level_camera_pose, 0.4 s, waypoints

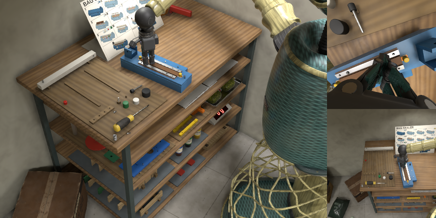R -62 1194 1525, 5 100 1, -27 0 96, 0. Base. Camera 1276, 0 70 71, 100 0 0
R485798631505600501473500596000 B500500500

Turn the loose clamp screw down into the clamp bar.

R484799630506600499515500599000
